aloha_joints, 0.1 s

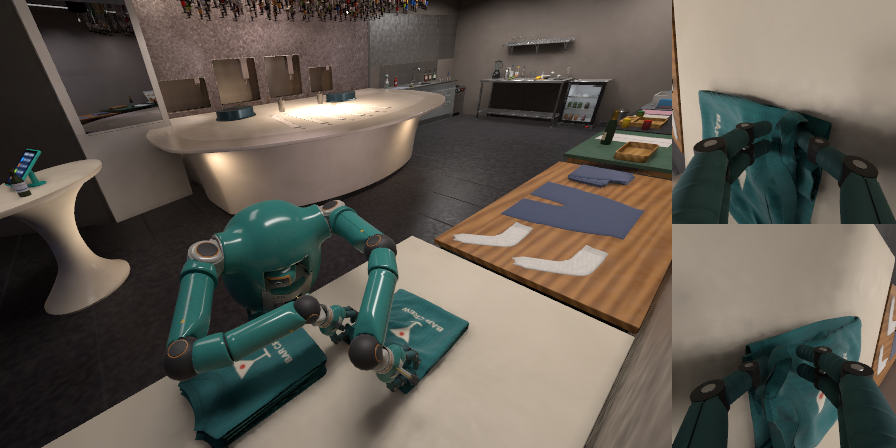R joints 100 46 -65 113 92 -58 -18, 404 96 42, -13 62 -78, -18 76 63, 27, tips 0 -22 145, 12 21 146, -12 21 146. L joints 126 27 -102 53 -89 105 -28, 613 142 44, -5 60 -80, 21 -77 -60, 27, tips 0 22 146, 12 -21 147, -12 -21 146. Torso joints 358. Base. Camera 990 -242 788, -77 41 -48, 50 86 -6
[2.204, 0.467, -1.784, 0.930, -1.549, 1.838, -0.486, 0.21, 0.000, 0.022, 0.146, 0.012, -0.021, 0.147, -0.012, -0.021, 0.146, 1.744, 0.805, -1.137, 1.979, 1.609, -1.006, -0.307, 0.21, 0.000, -0.022, 0.145, 0.012, 0.021, 0.146, -0.012, 0.021, 0.146, 0.358, 0.000, 0.000, 0.000]

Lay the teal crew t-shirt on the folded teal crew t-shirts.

[2.207, 0.449, -1.782, 0.907, -1.547, 1.845, -0.492, 0.21, 0.000, 0.022, 0.145, 0.012, -0.021, 0.147, -0.012, -0.021, 0.146, 1.748, 0.819, -1.132, 1.986, 1.623, -1.018, -0.310, 0.21, 0.000, -0.022, 0.145, 0.012, 0.021, 0.146, -0.012, 0.021, 0.146, 0.358, 0.000, 0.000, 0.000]
